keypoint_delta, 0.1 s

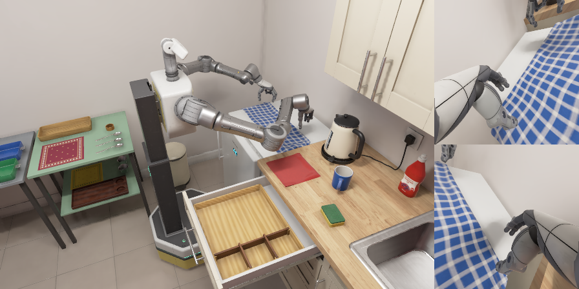R 466 1006 1478, 1 100 -1, 65 0 76, 73, tips 11 6 133, 26 95 135, 7 96 135, -11 43 71. L 284 1005 1787, 0 100 1, -99 0 14, 73, tips 11 -6 134, 26 -95 136, 7 -95 135, -11 -44 71. Base. Camera 1955, -3 61 79, 100 6 0

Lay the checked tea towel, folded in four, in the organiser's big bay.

R485491531515500489480500513t500500500i500500500m500499501r500500500 L483491451504499519494500478t500500501i500500500r500500500 B500500500
